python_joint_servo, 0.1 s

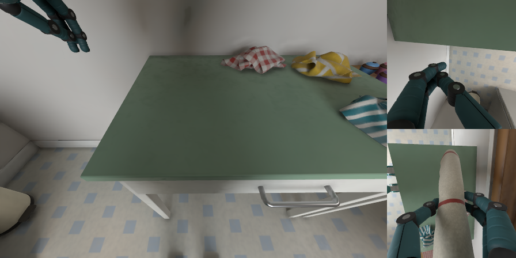R joints 123 38 -89 54 116 -87 42, 581 -56 1213, 21 14 -97, 98 0 21, 39, tips 0 -28 145, 12 30 147, -12 26 146. L joints 102 73 -103 116 77 -57 69, 485 248 950, 35 1 -94, -94 0 -35, 0, tips 0 -29 138, 12 -18 151, -12 -17 151. Torso joints 487. Base. Head 0 49. Camera 186 0 1041, 66 0 -75, 0 -100 0
right.servo_j([2.149, 0.663, -1.548, 0.946, 2.029, -1.525, 0.728])
right.gripper.move(0.039)
right.move_thumb(0.000, -0.028, 0.145)
right.move_index(0.012, 0.030, 0.147)
right.move_middle(-0.012, 0.026, 0.146)
left.servo_j([1.780, 1.281, -1.798, 2.020, 1.340, -1.002, 1.200])
left.gripper.move(0.000)
left.move_thumb(0.000, -0.029, 0.138)
left.move_index(0.012, -0.018, 0.151)
left.move_middle(-0.012, -0.017, 0.151)
torso.move(0.487)
base.move(0.000, 0.000, 0.000)
head.move(-0.002, 0.851)

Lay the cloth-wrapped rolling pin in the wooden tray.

right.servo_j([2.163, 0.639, -1.537, 0.874, 2.029, -1.563, 0.693])
right.gripper.move(0.024)
right.move_thumb(0.000, -0.004, 0.137)
right.move_index(0.012, 0.009, 0.141)
right.move_middle(-0.012, 0.010, 0.141)
left.servo_j([1.779, 1.280, -1.798, 2.020, 1.339, -1.002, 1.201])
left.move_thumb(0.000, -0.033, 0.136)
left.move_index(0.012, -0.014, 0.150)
left.move_middle(-0.012, -0.014, 0.151)
head.move(-0.005, 0.850)
